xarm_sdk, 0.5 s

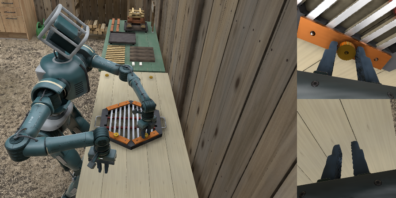R 365 -444 140, -1 0 -100, -100 -1 1, 18. L 518 -99 53, 0 0 -100, 61 79 0, 32. Base. Camera 584 -1095 1037, -6 81 -59, 99 12 7
right.set_servo_cartesian([365.0, -443.7, 140.5, 179.7, 0.3, -89.5])
right.set_gripper_position(136)
left.set_servo_cartesian([517.7, -99.1, 53.0, -179.9, -0.1, 142.1])
left.set_gripper_position(244)
base.move(0.0, 0.0, 0.0)

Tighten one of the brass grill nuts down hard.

left.set_servo_cartesian([517.8, -97.1, 75.0, -179.9, -0.1, 143.1])
left.set_gripper_position(289)
base.move(-0.1, 0.2, 0.0)
